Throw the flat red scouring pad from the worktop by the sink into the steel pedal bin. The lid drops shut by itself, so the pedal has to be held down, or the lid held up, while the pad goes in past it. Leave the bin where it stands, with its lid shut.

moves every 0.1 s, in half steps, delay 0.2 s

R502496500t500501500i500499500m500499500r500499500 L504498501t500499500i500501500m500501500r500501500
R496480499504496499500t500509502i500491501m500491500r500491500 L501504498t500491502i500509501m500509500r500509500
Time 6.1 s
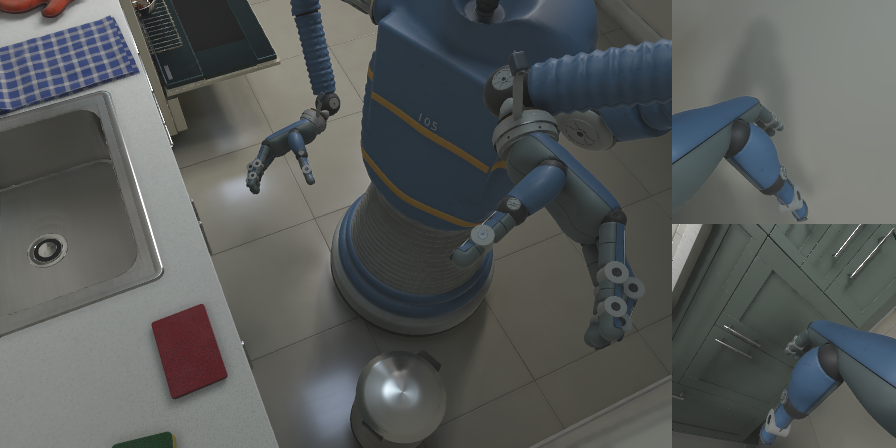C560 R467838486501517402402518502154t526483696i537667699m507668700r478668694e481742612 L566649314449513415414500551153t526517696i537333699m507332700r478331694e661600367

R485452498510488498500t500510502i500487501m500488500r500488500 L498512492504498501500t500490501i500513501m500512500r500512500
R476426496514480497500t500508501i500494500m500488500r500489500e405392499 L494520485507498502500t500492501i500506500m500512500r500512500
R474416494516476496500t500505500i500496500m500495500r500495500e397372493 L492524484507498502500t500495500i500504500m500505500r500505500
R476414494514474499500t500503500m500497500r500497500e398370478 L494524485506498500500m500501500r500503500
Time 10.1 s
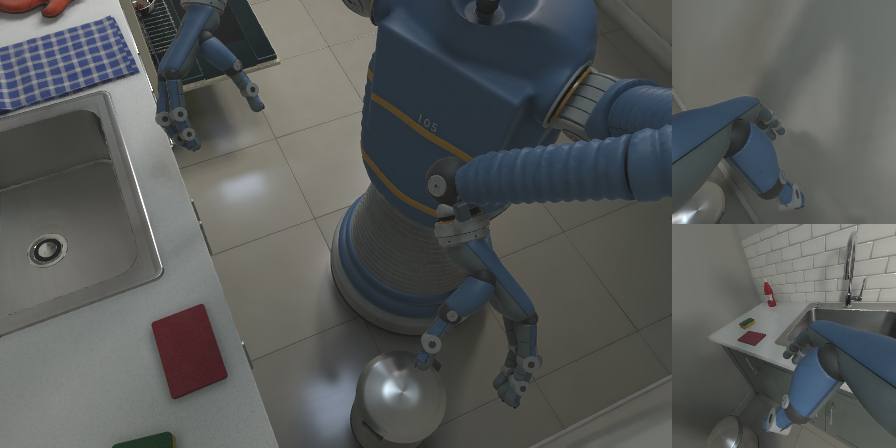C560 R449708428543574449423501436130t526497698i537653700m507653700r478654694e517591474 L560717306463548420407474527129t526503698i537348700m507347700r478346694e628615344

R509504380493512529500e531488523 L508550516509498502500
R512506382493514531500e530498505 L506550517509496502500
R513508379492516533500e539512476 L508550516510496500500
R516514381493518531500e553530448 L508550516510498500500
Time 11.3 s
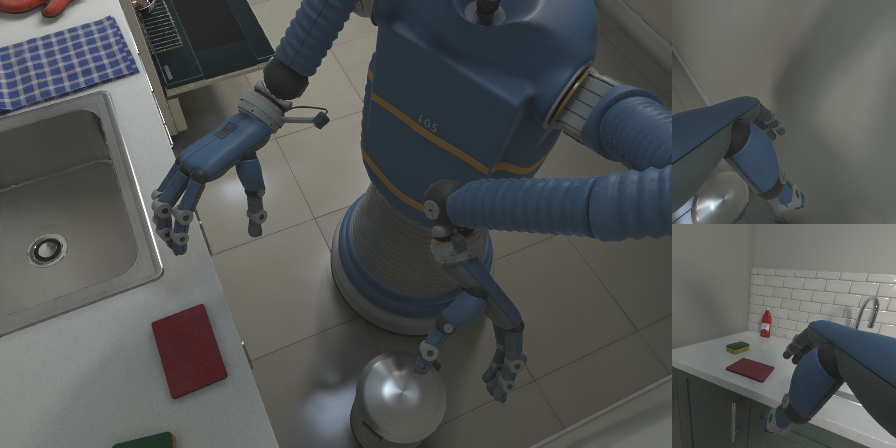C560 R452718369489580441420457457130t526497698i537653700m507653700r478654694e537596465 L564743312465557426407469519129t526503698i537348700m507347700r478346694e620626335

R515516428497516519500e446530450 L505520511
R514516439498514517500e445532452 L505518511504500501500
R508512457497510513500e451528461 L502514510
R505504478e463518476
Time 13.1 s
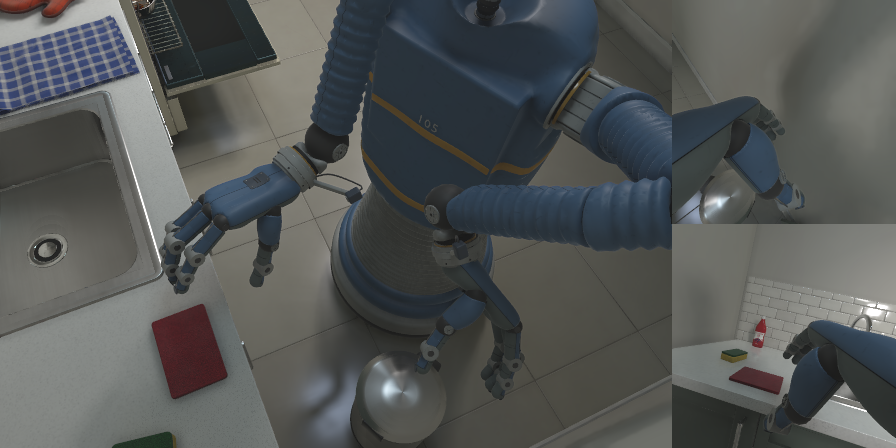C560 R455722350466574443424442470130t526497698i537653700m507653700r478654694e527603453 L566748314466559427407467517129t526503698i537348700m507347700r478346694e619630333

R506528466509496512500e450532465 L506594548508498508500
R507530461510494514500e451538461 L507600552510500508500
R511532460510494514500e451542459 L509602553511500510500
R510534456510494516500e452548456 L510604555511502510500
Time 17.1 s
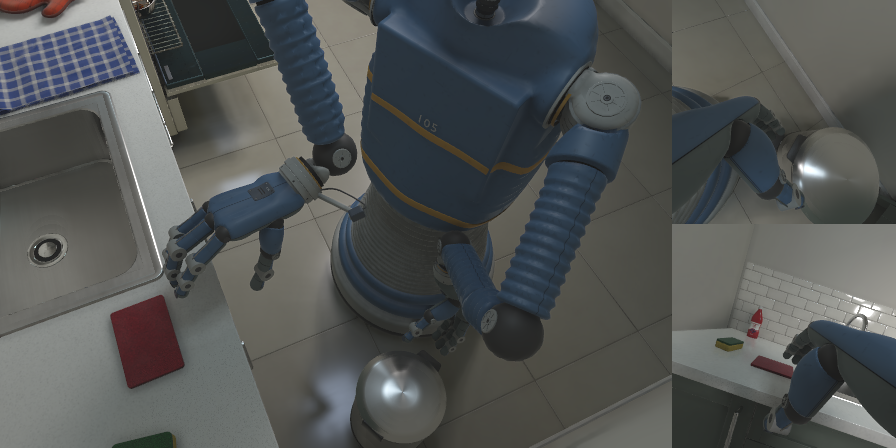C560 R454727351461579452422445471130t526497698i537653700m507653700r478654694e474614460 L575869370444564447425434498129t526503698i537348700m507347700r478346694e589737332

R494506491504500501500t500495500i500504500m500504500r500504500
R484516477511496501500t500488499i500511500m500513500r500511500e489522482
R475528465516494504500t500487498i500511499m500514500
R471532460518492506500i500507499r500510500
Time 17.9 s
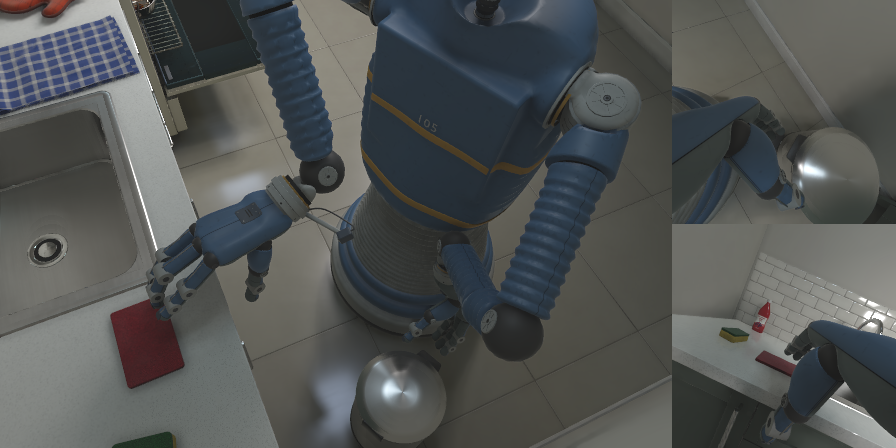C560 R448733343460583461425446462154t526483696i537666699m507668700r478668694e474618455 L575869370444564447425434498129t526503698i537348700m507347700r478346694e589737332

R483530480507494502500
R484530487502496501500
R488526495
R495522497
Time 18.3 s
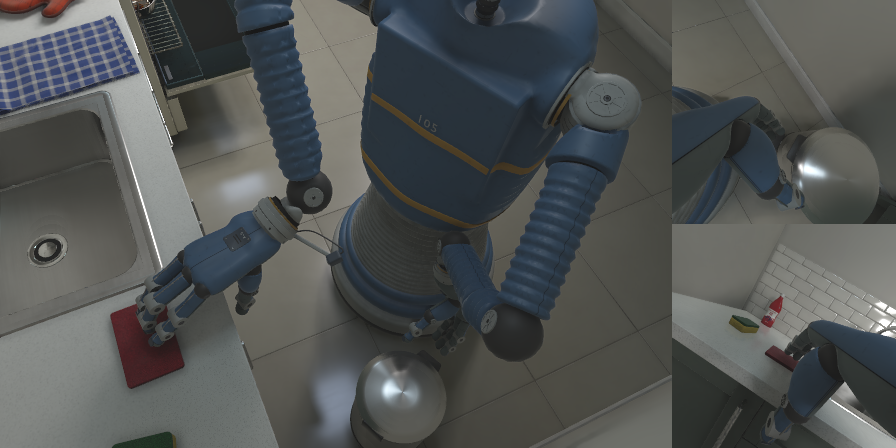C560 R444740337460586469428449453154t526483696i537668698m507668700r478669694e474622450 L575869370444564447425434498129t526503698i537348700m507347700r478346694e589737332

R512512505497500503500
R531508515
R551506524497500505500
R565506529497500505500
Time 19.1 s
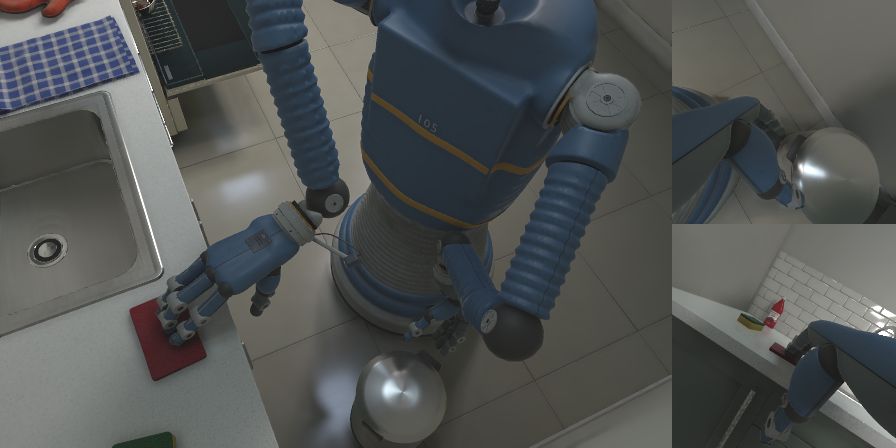C560 R453745340456583465431444454154t526482696i537668698m507669699r478669694e479625444 L575869370444564447425434498129t526503698i537348700m507347700r478346694e589737333

R570506532
R565506531499500502500
R556506527499500502500
R543506522e502520483
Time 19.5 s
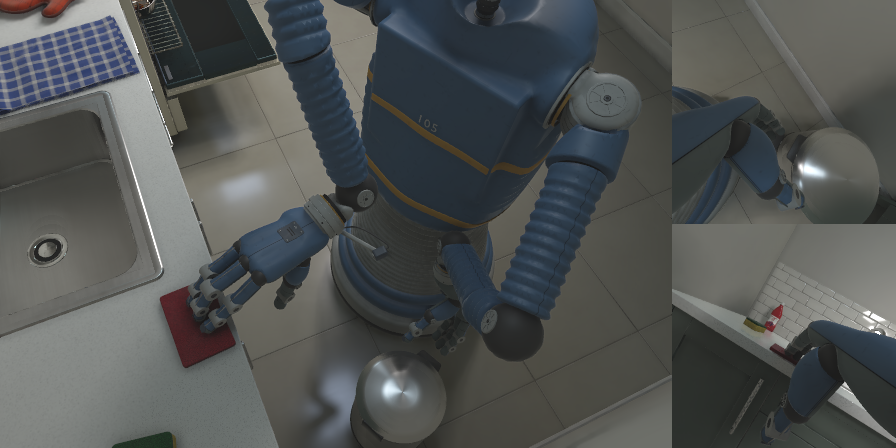C560 R465747345453580463433440456154t526483696i537666699m507669699r478669694e486626440 L575869370444564447425434498129t526503698i537348700m507347700r478346694e589737332

R526496512i500501500e476520496
R512486507m500497500e463514507
R501486504501500498500e471506509
Re483504504
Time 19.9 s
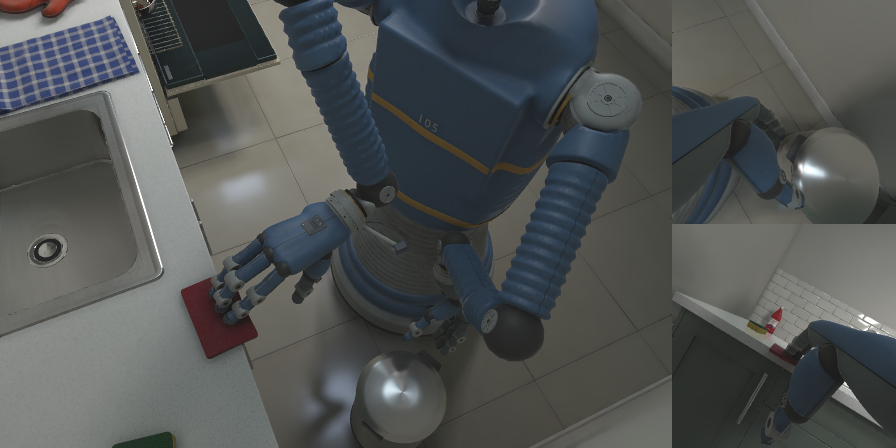C560 R474747349451578461434438457154t526483696i537666699m507668700r478669694e488627438 L575869370444564447425434498129t526503698i537348700m507347700r478346694e589737333

Ri500501500m500500501
Rm500501500
Rm500502500
hold
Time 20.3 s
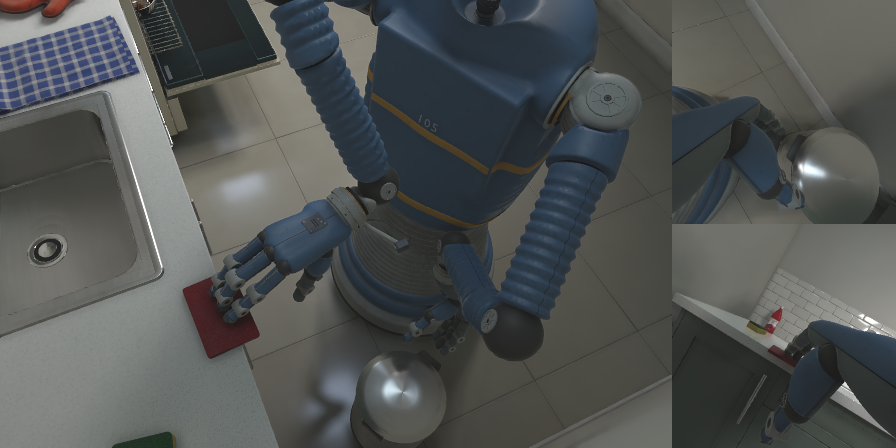C560 R474745349452579462434439457154t526483696i537667698m507666700r478669694e485627439 L575869370444564447425434498129t526503698i537348700m507347700r478346694e589737333

hold
hold
R499496504
hold
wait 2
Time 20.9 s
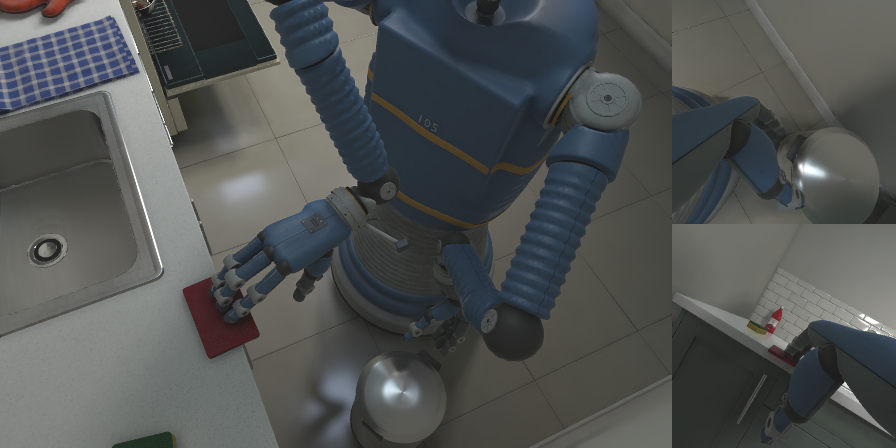C560 R474745349452579462434439457154t526483696i537665699m507668700r478669694e485627439 L575869370444564447425434498129t526503698i537348700m507347700r478346694e589737333

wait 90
R498484500t500510502i500497501m500497500r500496500 L492506494
R496474499499500502500t500519502i500489501m500488500r500488500 L484516485
R491466498t500517502i500489501r500489500 L476522479
R489470497497500505500t500512500i500491499m500489500r500489500 L476522479
R484474494495500505500t500511500i500492499m500489500r500489500 L477514481
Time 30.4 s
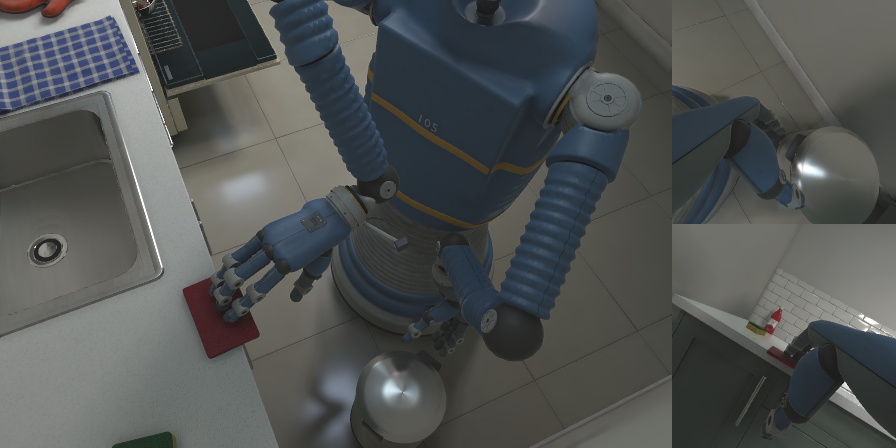C560 R473743349451579462434438457142t526493698i537660701m507663700r478663694e485626440 L574871368444564447425434499129t526503698i537348700m507347700r478346694e589737333

R482478492495500505500t500512500i500490500m500488500r500489500 L479510481
R479482491495500505500t500513500i500489500m500488500r500489500 L479502481
R478486493495500505500t500510500i500489500m500488500r500488500 L481498480
R480490493494500508500t500508500i500489500m500488500r500488500 L482490484
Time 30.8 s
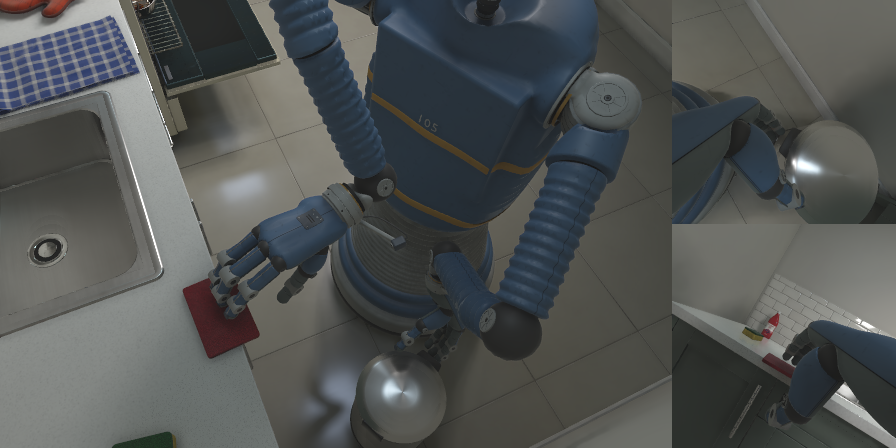C560 R471739347449577460436436458110t526510698i537646700m507647700r478648694e485624441 L570874365444564447425434499129t526503698i537348700m507347700r478346694e588737333

R480490493494500508500t500508500i500489500m500488500r500488500 L486482487
R482492492t500508500i500488500m500488500r500488500 L493474496
R482492492495500505500t500508500i500488500m500488500r500488500 L498468500
R484494494t500508500i500488500m500487500r500488500 L500464502
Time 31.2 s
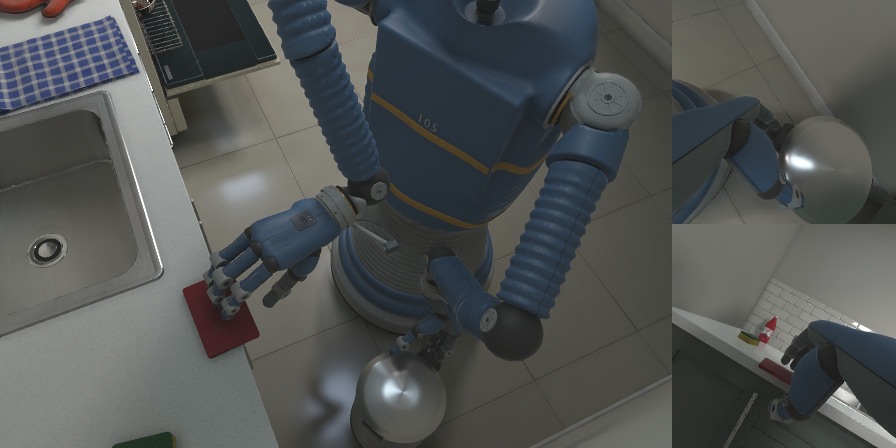C560 R467737345446573458439432460083t526522698i537631700m507631700r478632694e486625441 L566874361444564447425434498129t526503698i537348700m507347700r478346694e588734332

R486496495495500505500t500508500i500487500m500487500r500488500 L500464500
R489496497t500509500i500487500m500487500r500488500 L498462499
R494496500t500510500i500487500m500487500r500488500 L495460497
R496494501t500510500i500487500m500487500r500487500 L492454494
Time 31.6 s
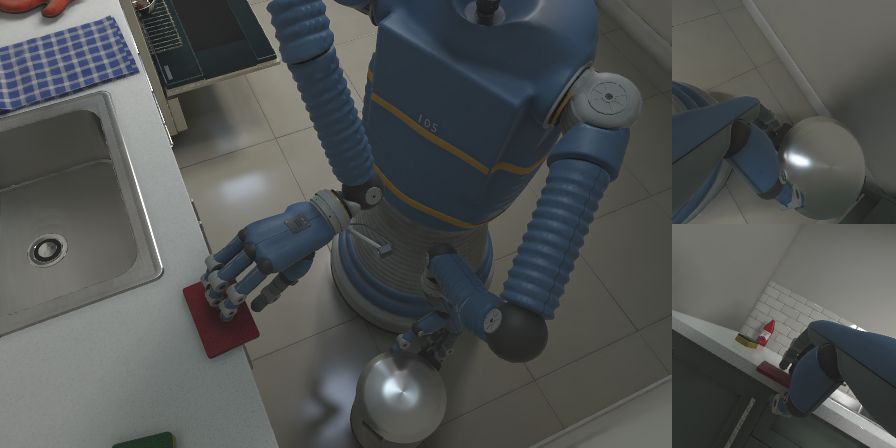C560 R463736343444571456440429462056t526533698i537615700m507614700r478616694e486626440 L566868361444565448425434498130t526503698i537347700m507347700r478346694e588729330

Rt500511500i500487500m500487500r500487500 L492450492
Rt500512500i500488500m500489500r500487500 L488440486e496448484
Rt500512499i500493499m500493499r500494500 L486434485
Rt500501499m500497498r500493500 L484426483i501502501
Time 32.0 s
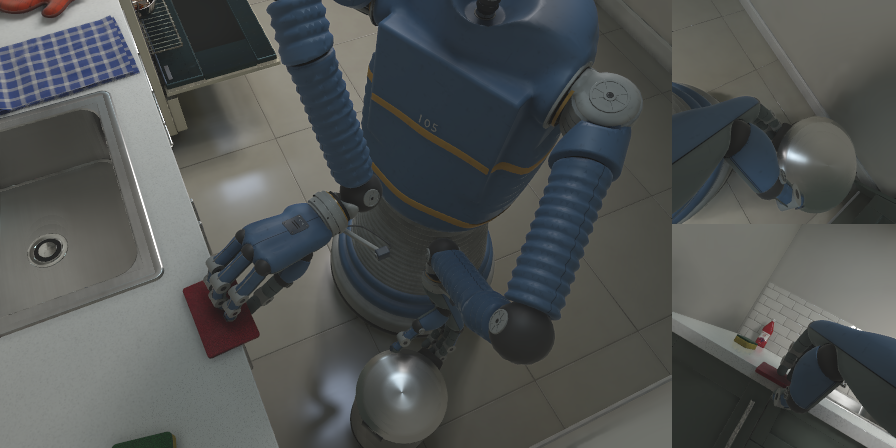C560 R462736343444570456441429462027t526545698i537598700m507598700r478599694e486626440 L565860360444565448425434498130t526503698i537346699m507347700r478346694e589723327

Rt500503499i500495499m500495498r500492500 L481422482i501503501
Rt501506498i500493498m500494498 L478422479
R501498504t501510498i500492498r500495499 L475424475i501504501
R503490505 L475426473
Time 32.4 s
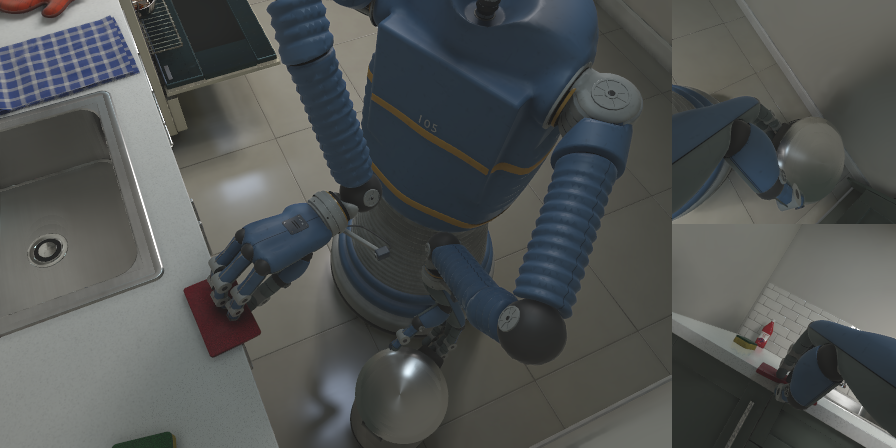C560 R462736342444570456441428462013t526553697i537591700m507593700r478590695e486626440 L563848358445565448425434497130t526503698i537346700m507347700r478346694e589712324

R505476505m500496499 L472428470
R508456506t500505499i500495499m500495499r500497499 L470432470i500502500
R508436506r500497500 L470438470
R508424508i500494498m500497499 L472446472
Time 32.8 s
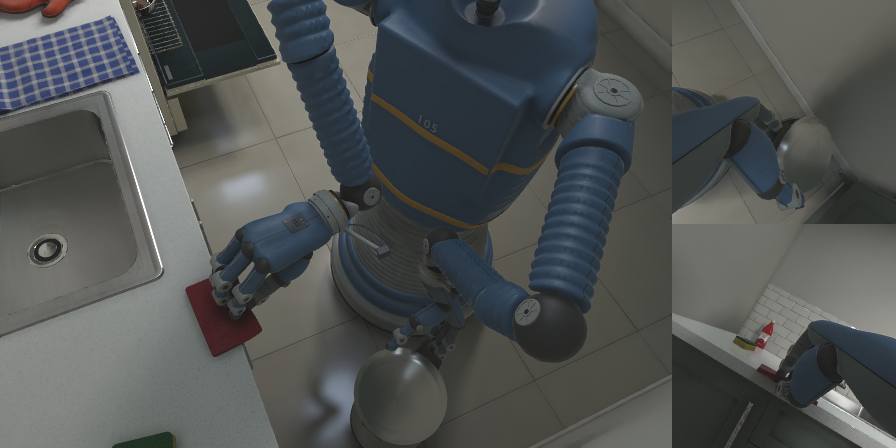C560 R463734343444570456441428462003t527559696i537587699m507589699r478586694e486625441 L559835353445565448425434497129t526503698i537348700m507347700r478346694e591698321

R510416508i500494498m500497499r500498500 L475454475
R508424506t500503500i500495499m500498500e497464536 L478462479i500501500
R507438504t500502500i499496499r500499500 L484470485
R503464503t500502500r500499500 L489480490
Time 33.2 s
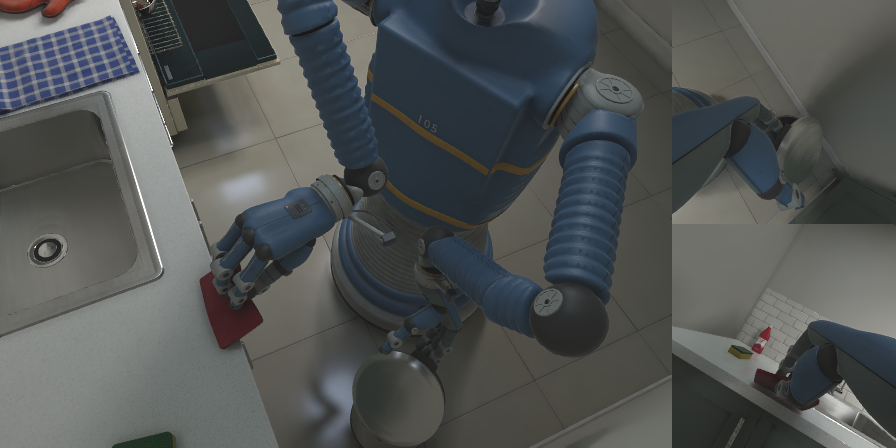C560 R464722343444570456441429462001t527559697i537586699m507586699r478583694e487616448 L554825348445565448425434498129t526503698i537348700m507347700r478346694e594687320

Rt500502500
Rt500501500i500497500 Li500500499
R501498504t500501500
hold
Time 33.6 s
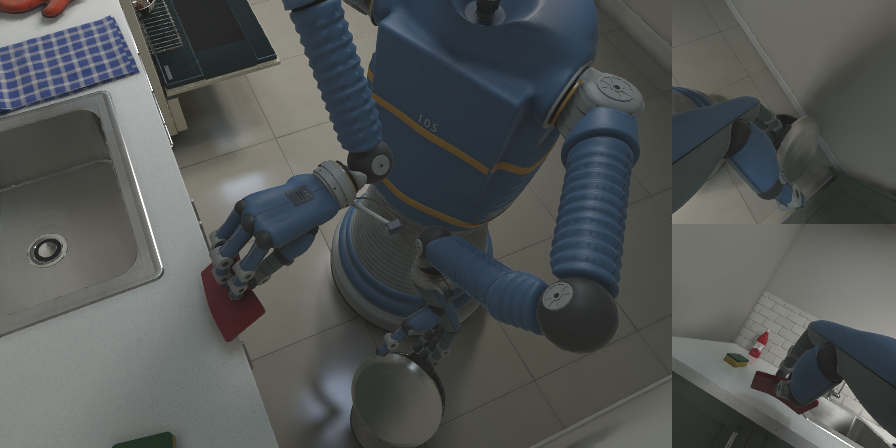C560 R465714344444570456441429462002t527558698i536586700m507586699r478581694e487612453 L552821345445565448425434498129t526503698i537348700m507347700r478346694e594683320

R501496504498500500500m500498500 Li500500501
hold
hold
hold
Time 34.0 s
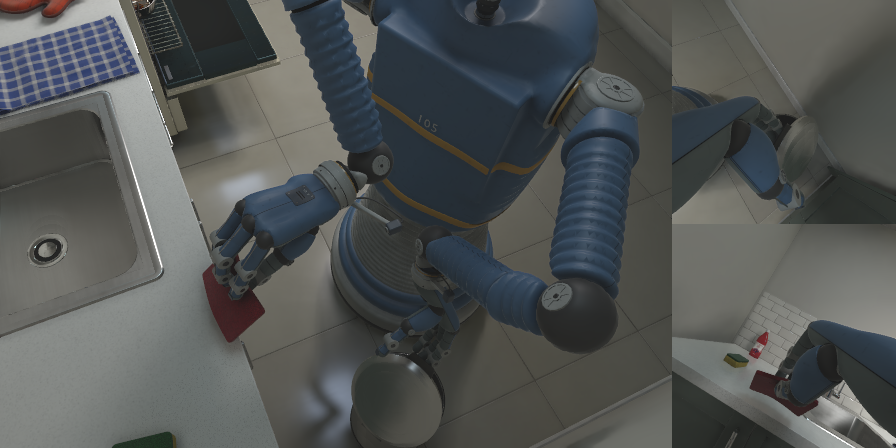C560 R465714344444570456441429462002t527557698i537585700m507585699r478581694e487612453 L552821345444564448425434498129t526503698i537348699m507347700r478346694e594683320

hold
hold
hold
R525502517499494496500
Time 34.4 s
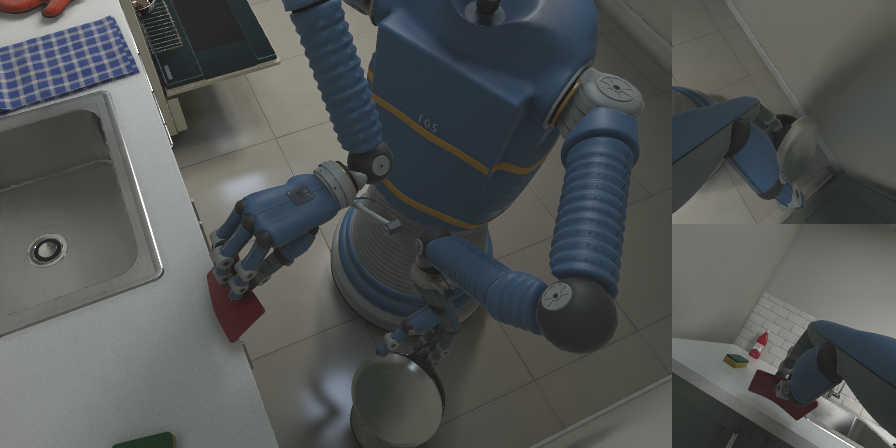C560 R465714344444570455441428463002t527557698i537585700m507584700r478581694e487612452 L552821345444564447425434498129t526503698i537348700m507347700r478346694e594683320

R549510531500488490500t500504499i500496499m500498500
R570528549498482484500t500508498i500494498m500497499
R571546554497482480500t501512497i500492497m501496498
R564568558497480478500i500492497
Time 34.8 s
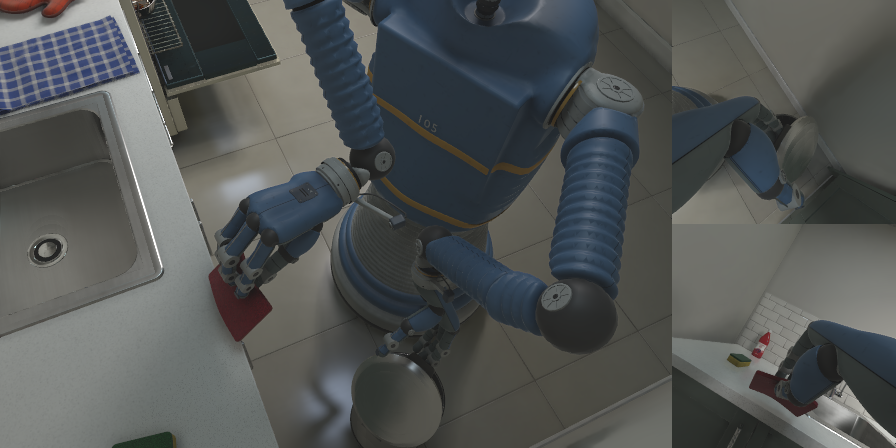C560 R469715346447571454441430461001t527557698i537585700m507584700r478581694e487611454 L552821345445565448425434498129t526503698i537347700m507347700r478346694e594683320

R554584559496480476500e446540491
R544596559496480476500
R534602555496480476500
R530606552497480478500 Li499500500
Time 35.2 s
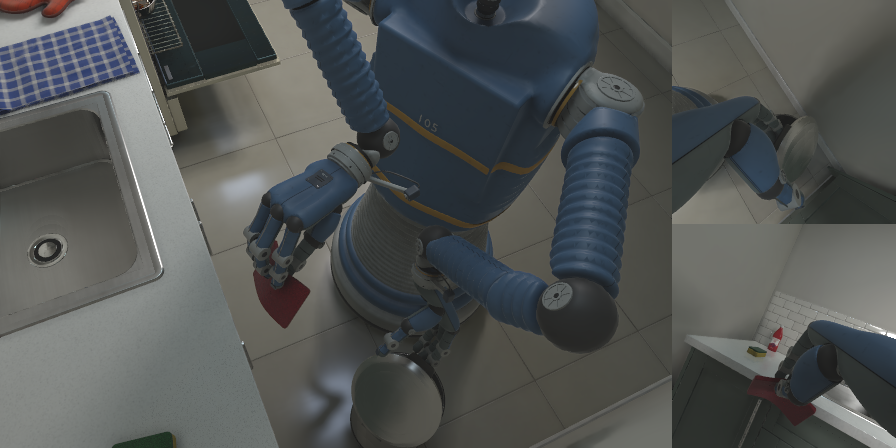C560 R482726355462575446438436455000t527559698i538585700m507582699r478581694e481613455 L552821345444564448425434498129t526503698i537347700m507347700r478346694e594683320

R529610549499482478500
R528612545499482478500
R526612539497484478500e443602463 L498494499
R525612535497484480500e444610465 L486480485i501500500
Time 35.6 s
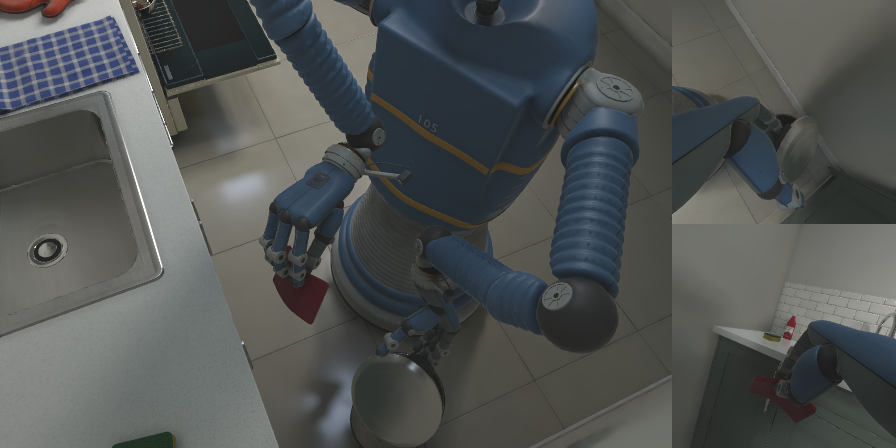C560 R489746364480577440436443448000t527559698i538585700m508582699r478581694e471625449 L552821345444564448425434498130t526503698i536347700m507347700r478346694e594683320

R527614533497486480500e455614462 L472462470i501501500
R530614530497486480500e462616464 L458450457
R533614525497486480500 L453448452
R536614520497486480500 L456456455
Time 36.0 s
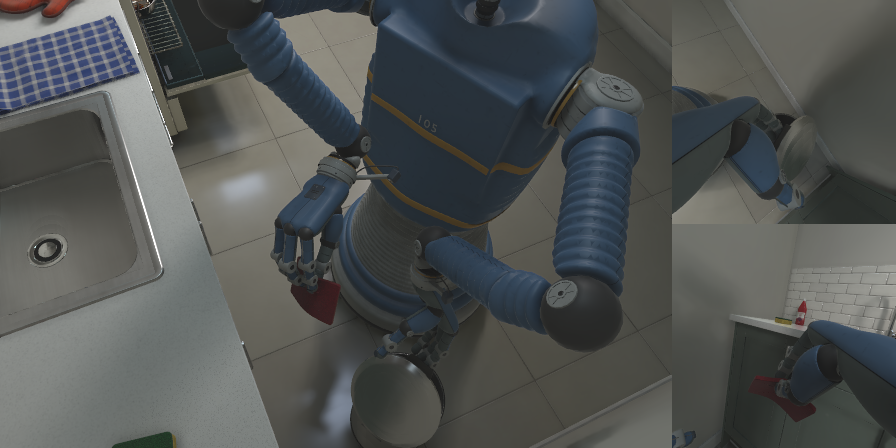C560 R495767370497577436435450443000t527559698i538585700m508582699r478581694e462645442 L550819343444564447425434498130t526503698i536347700m507347700r478346694e596680320

R539612515498488482500 L464464462
R544612510496488483500 L480478478
R547608505496490483500 L492488492
R551606498496490483500
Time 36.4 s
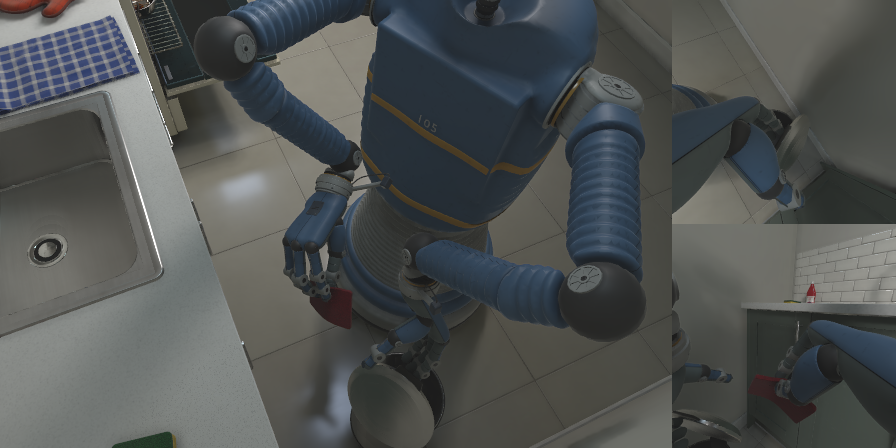C560 R502788373512575435435457438000t527559698i538585700m508582699r478581694e458668436 L542811335445565448425434498130t526503698i537347700m507347700r478346694e599670321

R554602493496490484500
R560600485496490484500
R563598480496490484500
R567594473494490485500 Li501501500
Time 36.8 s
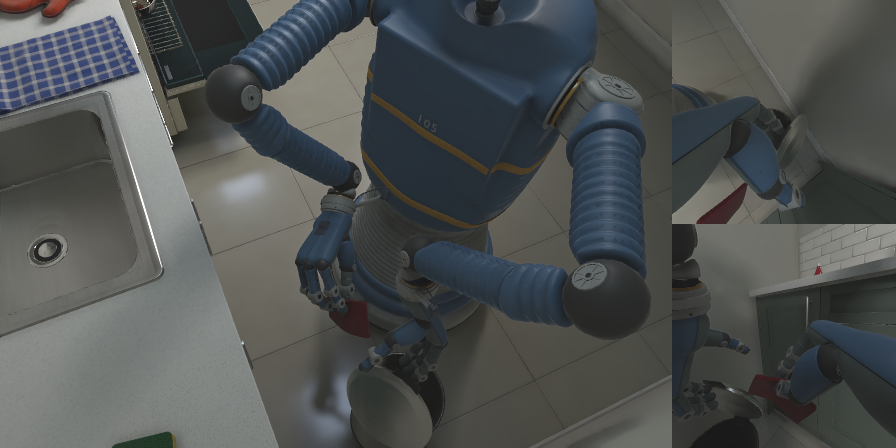C560 R513809373525570433435461435000t527559698i538585700m508582699r478581694e459691432 L541810333445565448425434498130t526503698i537347700m507347700r478346694e599669321

R568590469495492487500
R571586462495492487500
R569582456495494489500 Li500501500
R570580450495494489500
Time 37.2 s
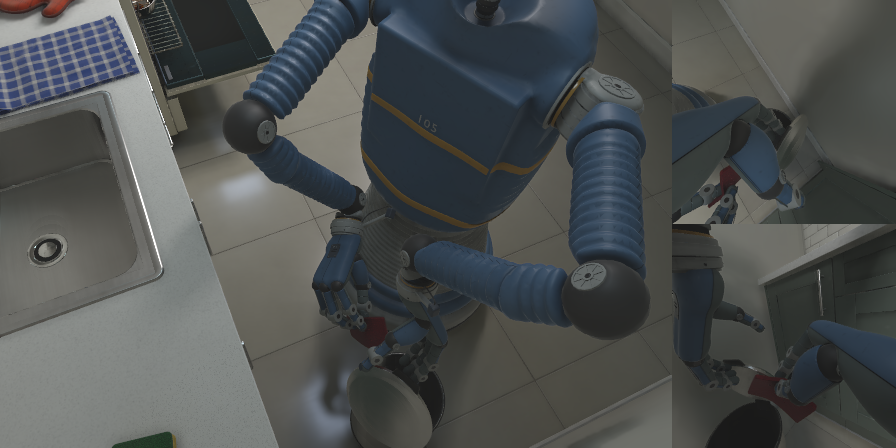C560 R526827368537564432436465432000t527559698i538585700m508582699r478581694e465712430 L541810333444565448425434498129t526503698i538348700m507347700r478346694e599669321

R571576445493494489500e544598512
R568576442493496489500e539604525
R559576440493496489500e546600526 Li499500500
R551572440494498491500e553590524
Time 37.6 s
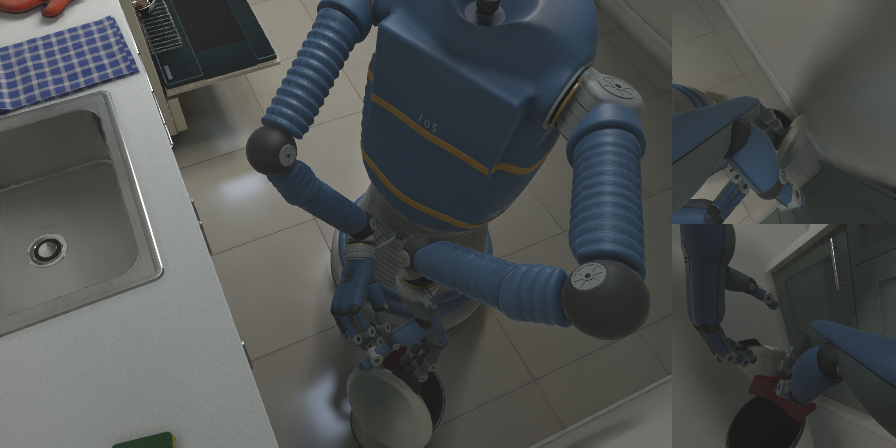C560 R540842359545557431436467430000t527559698i538585700m508582699r478581694e474730430 L541810333444564448425434498129t526503698i538348700m507347700r478346694e599669321

R543566442494498493500e545590532
R531554451497500495500e539576532 Li500499500
R517542463497500497500
R507520478
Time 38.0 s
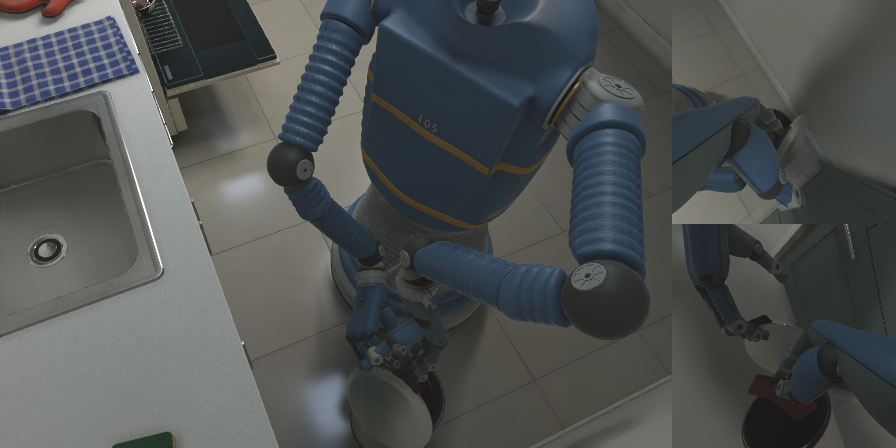C560 R551856348552550430437467430000t527559698i538585700m508582699r478581694e483749435 L541810333444564448425434498129t526503698i537348699m507347700r478346694e599669321

R500506490
hold
hold
hold
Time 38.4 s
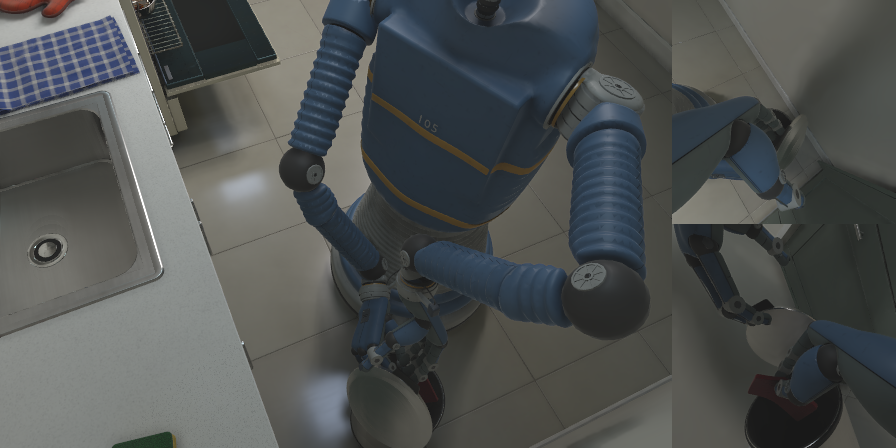C560 R554863343553547430437467430000t527559698i538585700m508582699r478581694e488757439 L541810333444564448425434498130t526503698i537347699m507347700r478346694e599669321

hold
R500496500
R501496498
hold
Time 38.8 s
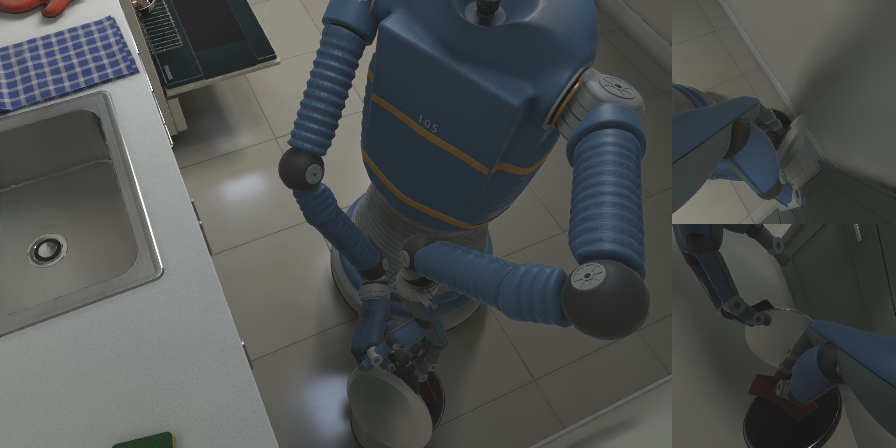C560 R553862343552548430436468430000t527559698i538585700m508582699r478581694e488756438 L541810333444564447425434498130t526503698i537347699m507347700r478346694e598669321

hold
R500498500
hold
hold
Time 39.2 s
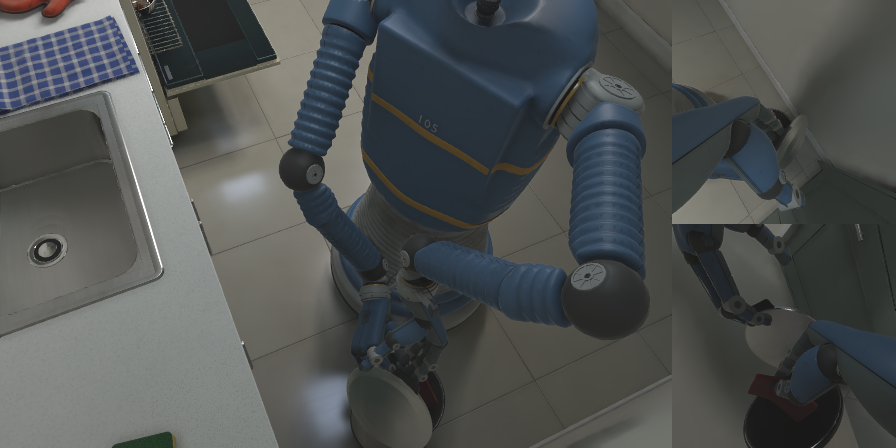C560 R554862342552548430436468430000t527559698i538585700m508582699r478581694e488756438 L541810333444564447425434498130t526503698i537347699m507347700r478346694e598669321

hold
hold
hold
hold
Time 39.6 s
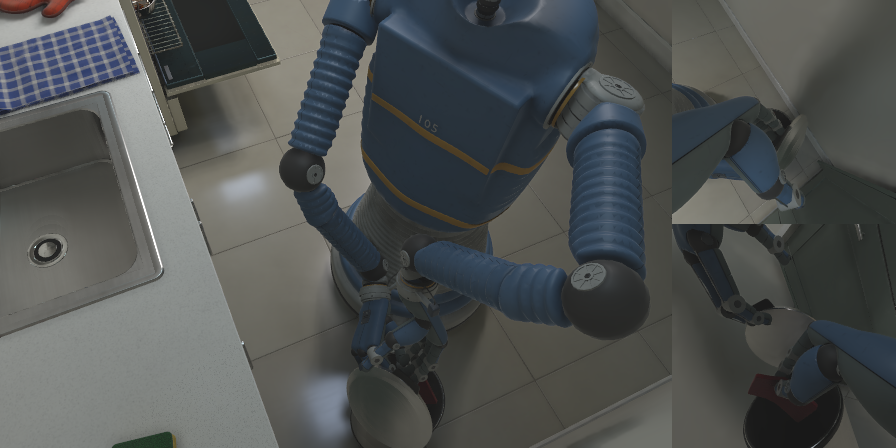C560 R554863342552548430436468430000t527559698i538585700m508582699r478581694e488756438 L541810333444564447425434498130t526503698i537347699m507347700r478346694e598669321

hold
hold
hold
hold
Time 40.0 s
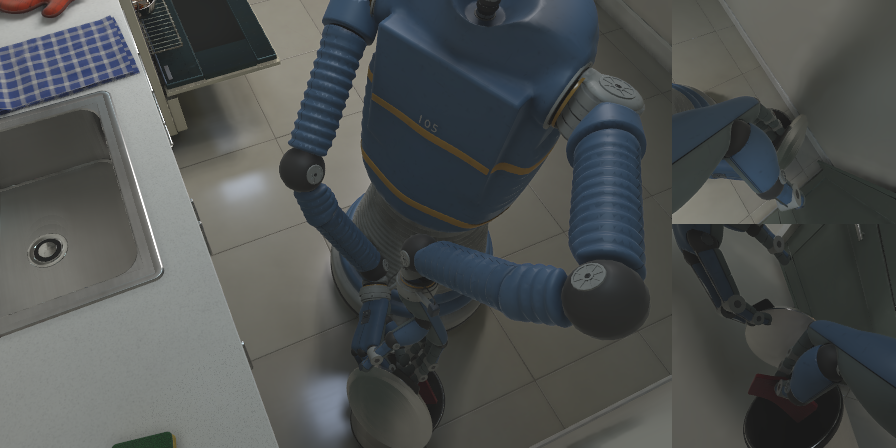C560 R554863342552548430436468430000t527559698i538585700m508582699r478581694e488756438 L541810333444564447425434498130t526503698i537347699m507347700r478346694e598669321

R500494502 Li501501501
R499492502t500506498i499497498m500502500r500504500
R494492510t500493500i499511500m499515501r500510500
R490492517502500500500t499481500i499520501m499528502r500529502
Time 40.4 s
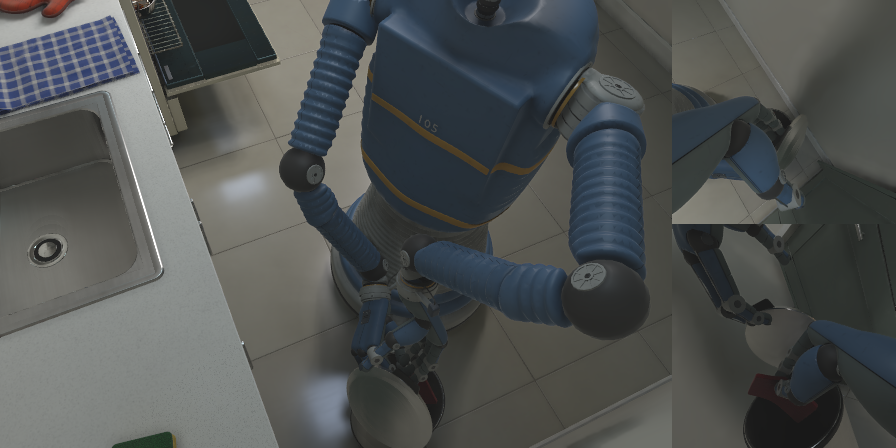C560 R554863342552548430436468430000t527559698i538585700m508582699r478581694e488756438 L541810333444564447425434498130t526503698i537347700m507347700r478346694e598669321

R481490532504498501500t499478500i500523500m500522500r501522500
R472486544505498503500i500516499m500515499r501512499 Li500500499
R460482562508496506500t500494500i500509499m500506499r500508499
R455476575508496508500m500503500 L501500504i499500499
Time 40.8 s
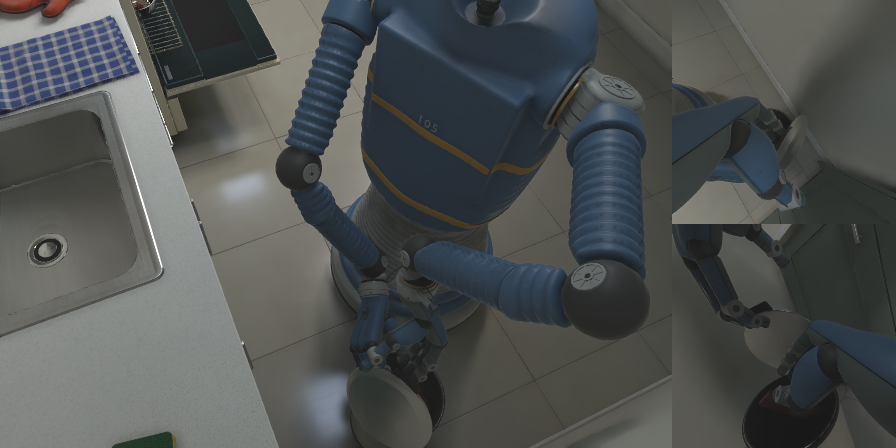C560 R552861345552549430436468430037t526543698i537604701m507607700r478606695e485754438 L541810333444564447425434498129t526503698i538348700m507347700r478346694e598669321

R447470585510494508500 L516512521i499500500
R445470592510494508500 L534528539
R446472590512492507500 L551548557
R452472582510492508500 L558560566
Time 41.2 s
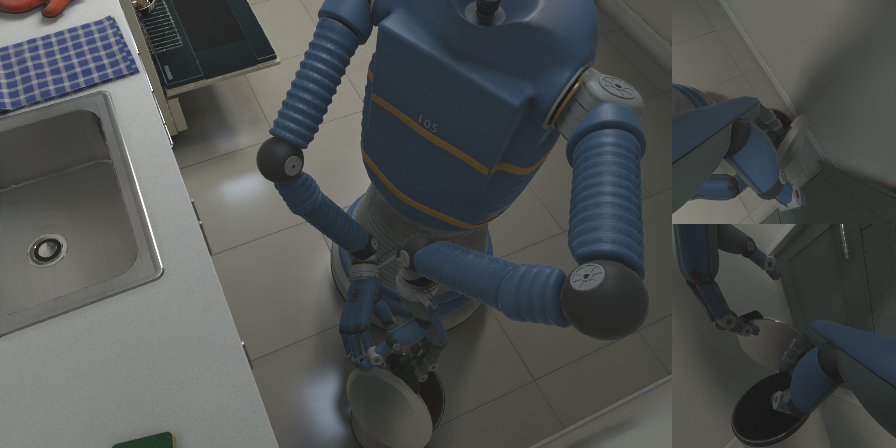C560 R544858358550556434439469427050t526537698i537613700m507613699r478613694e474746438 L542810334444564447425434498129t526503698i537348699m507347700r478346694e598670321

R463476567510494508500 L560574567
R472480552508494506500 L558582566
R485486531 L554590559
L546596552
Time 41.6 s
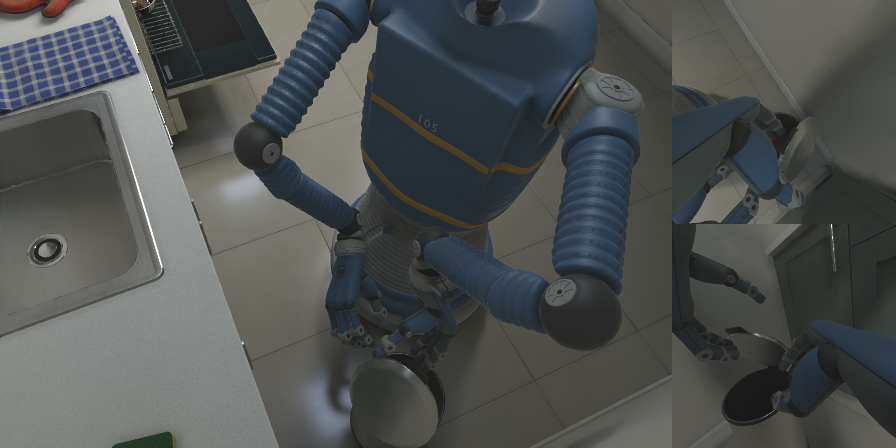C560 R535854373548564440443471423050t526537698i537613700m507613699r478614694e463736439 L551821345444564447425433499129t526503698i537348700m507347700r478346694e594683321

L542602545
R500498500 L534604539
L529602532
L523594525
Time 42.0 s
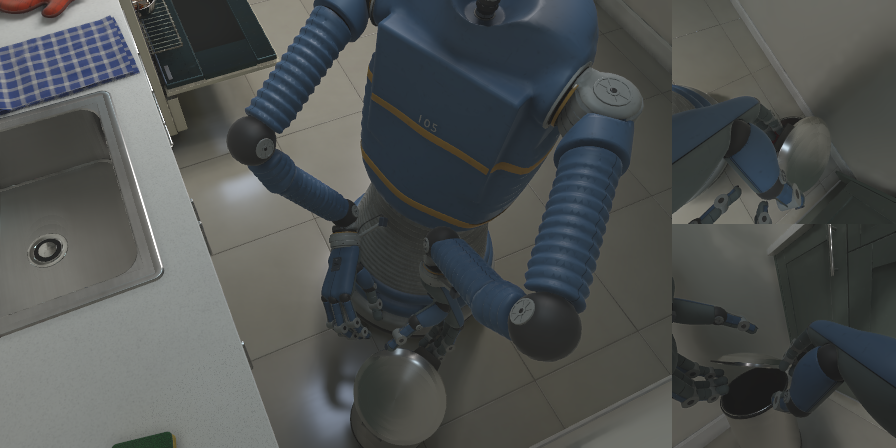C560 R533853377549566442444472422050t526537698i537613700m507613699r478614694e461733440 L560839354444563447426433499129t526503698i537348700m507347700r478346694e589704323

L518584522i501500500
L517576518
L512564516
L509554510
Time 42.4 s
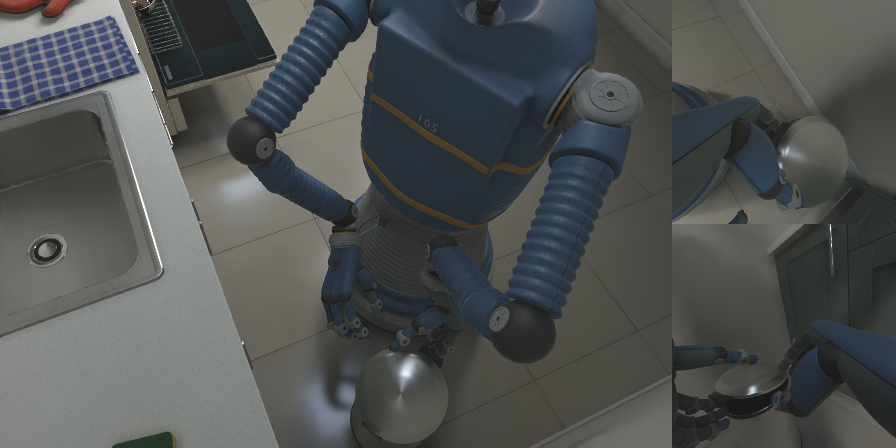C560 R533853377549566442445472421050t526537698i537613700m507613699r478614694e461733440 L564858359444563446426433499130t526503698i537347699m507347700r478346694e588722327

L506546507
L510542508
L524528523
L536510538
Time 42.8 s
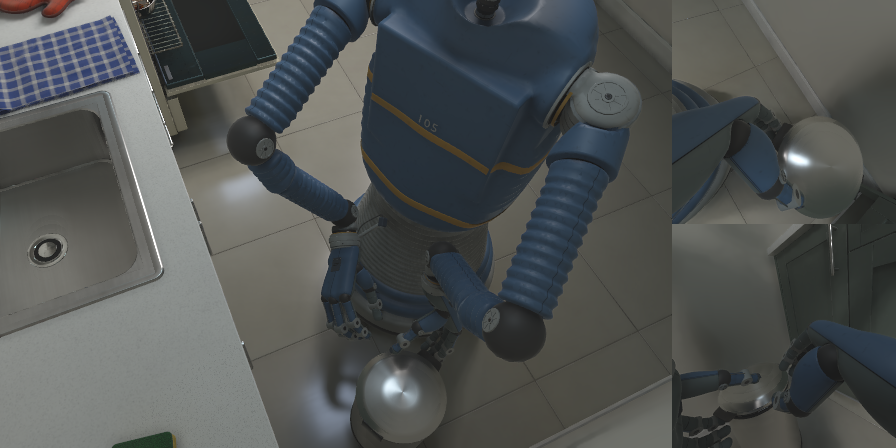C560 R533853377549566442445472421050t526537698i537613700m507613699r478614694e461733440 L566869361444563447426433499130t526503698i537347699m507347700r478346694e588732331

L547486550e504518507
L548468552e503510503
L545448547e501496498
L539434542500500500500
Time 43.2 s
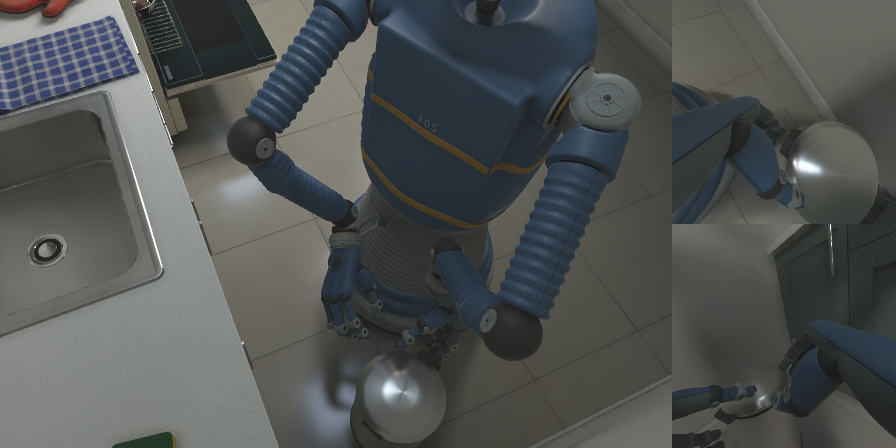C560 R533853377549566442445472421050t526537698i537613700m507613699r478614694e461733440 L572873367444564447425434499130t526503698i537347699m507347700r478346694e589737333

L531432533
L523444527
L512466516
hold
